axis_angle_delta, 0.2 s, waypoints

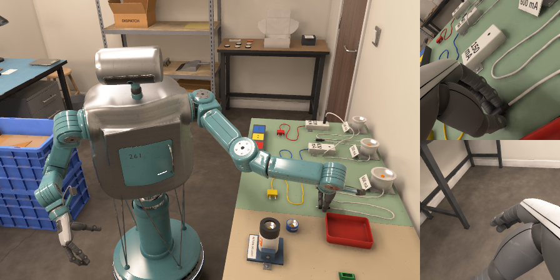R 357 -241 747, 15 72 -68, 87 -43 -26, 96, tips 15 -12 123, 21 106 124, 4 106 125. L 532 532 815, 1 0 -100, 89 -45 1, 11, tips 15 -31 125, 24 -57 126, 6 -58 125. Base. Camera 1236 -106 1591, -82 27 -50, 33 94 -3

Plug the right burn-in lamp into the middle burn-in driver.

right position: 0.0 0.0 0.0
left position: -0.1 0.0 -0.1; rotation: 0.17 0.98 0.13 0.2; gripper: 0.0; thumb: 0.2 -1.2 -0.3; index: -0.1 0.2 -0.2; middle: 0.0 0.6 -0.2
base: 0.0 0.0 0.0
